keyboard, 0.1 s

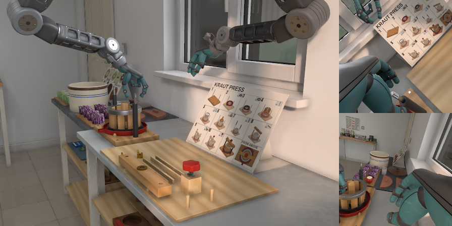R 100 154 1451, -45 89 6, -28 -20 94, 20, tips 15 29 124, 23 64 125, 6 64 126, -10 40 66. L -151 248 1438, -1 100 2, -97 0 -25, 49, tips 15 -15 124, 24 -80 125, 6 -79 125, -10 -40 66. Base. Camera 466, 0 22 97, 100 0 0

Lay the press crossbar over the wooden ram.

L> d2 f4 s19 z10
